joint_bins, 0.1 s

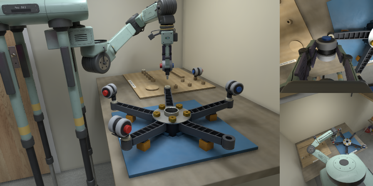R joints -40 115 65 118 -124 -99 -66, 547 -166 205, 1 2 -100, -34 -94 -2, 49. Torso joints 594. Base. Camera 181 -1066 419, 23 91 -35, 96 -26 -6

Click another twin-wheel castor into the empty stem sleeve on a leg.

127 126 127 129 128 129 129 84 128 128 128 128
